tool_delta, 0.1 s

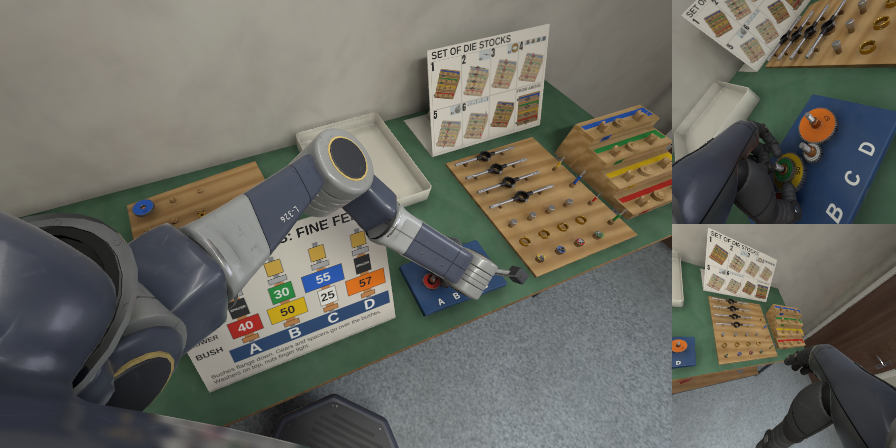R 525 288 134, 0 100 0, 40 0 92, 96, tips 15 -12 123, 21 106 124, 4 106 125, -13 107 122, -28 104 102. L 251 707 352, 0 100 0, -13 0 -99, 21, tips 16 -21 107, 17 -72 108, 6 -43 71, -10 -42 60, -22 -41 56. Base. Head 24 56. Camera 739, 0 83 56, 100 0 0

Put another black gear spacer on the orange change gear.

R500500500500500500500 L499499483t500500500i500500499m500499503r500502504l500500502 B500500500
